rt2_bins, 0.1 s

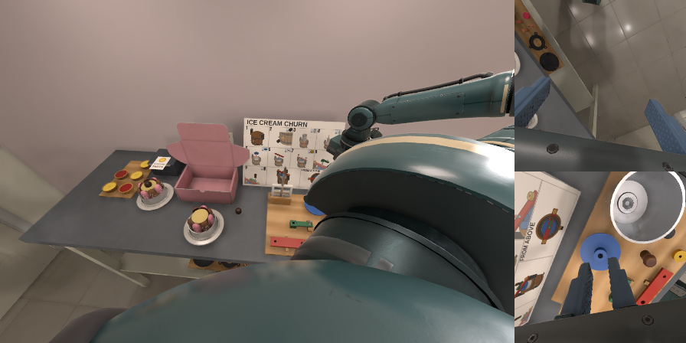R 195 -524 172, -1 0 -100, -99 14 0, 20. L 300 230 386, 0 0 -100, 0 100 0, 110. Base. Head -43 45. Camera 89 -56 580, 52 -49 -70, -69 -73 0

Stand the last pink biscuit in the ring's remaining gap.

0 128 109 128 128 128 119 210 128 128 128 128 128 128 0 128 128 128 128 128
